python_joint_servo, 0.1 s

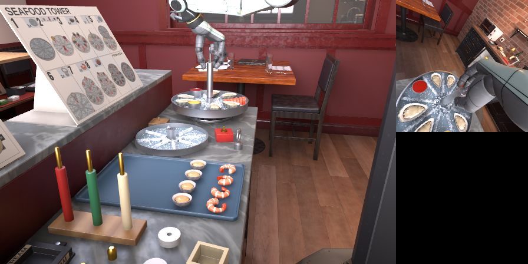R joints 59 53 40 -33 -112 116, 305 -606 210, 0 0 -100, -100 5 0, 30, tips 19 32 148, 31 80 150, 8 81 150, -13 50 71. Torso joints 782. Base. Camera 959 430 404, -47 -81 -36, -86 50 0
arm.servo_j([1.037, 0.916, 0.704, -0.575, -1.951, 2.033])
arm.gripper.move(0.030)
arm.move_thumb(0.019, 0.032, 0.148)
arm.move_index(0.031, 0.080, 0.150)
arm.move_middle(0.008, 0.081, 0.150)
arm.move_ring(-0.013, 0.050, 0.071)
torso.move(0.782)
base.move(0.000, 0.000, 0.000)

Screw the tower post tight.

arm.servo_j([1.037, 0.914, 0.708, -0.578, -1.948, 2.024])
arm.gripper.move(0.032)
arm.move_thumb(0.020, 0.031, 0.148)
arm.move_index(0.031, 0.081, 0.150)
arm.move_middle(0.008, 0.082, 0.150)
arm.move_ring(-0.013, 0.048, 0.077)
